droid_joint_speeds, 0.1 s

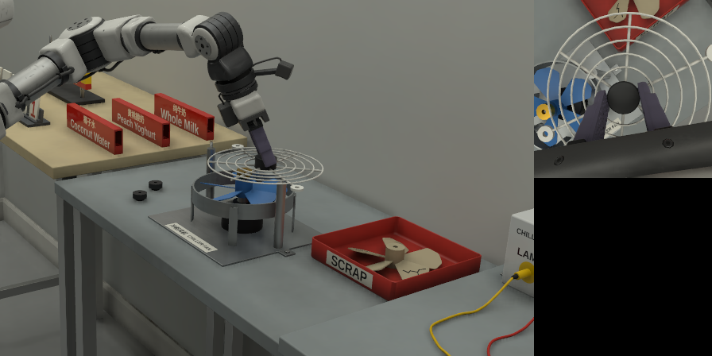R joints -3 109 74 104 88 87 -60, 577 -430 201, 29 -29 -91, -71 -71 0, 36. Torso joints 544. Camera -665 -1216 667, 80 50 -33, 55 -84 5

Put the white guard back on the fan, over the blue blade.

[-0.49, -0.05, -0.11, 0.04, -0.04, 0.03, 0.17, 0.76, 0.000]
